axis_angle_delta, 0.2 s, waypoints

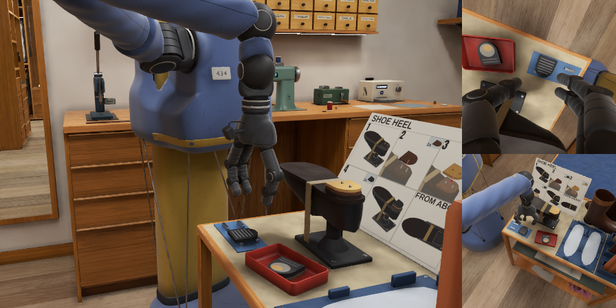R 613 -285 126, -2 0 -100, -100 0 2, 65, tips 0 -45 176, 15 43 178, -15 43 178. Camera 1324 -863 416, -79 57 -22, 59 81 0

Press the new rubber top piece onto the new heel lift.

position: -2.2 -2.2 -5.5; rotation: 0.01 0.04 -1.00 16.7; gripper: 6.5; thumb: 0.0 0.0 0.0; index: 0.0 0.0 0.0; middle: 0.0 0.0 0.0
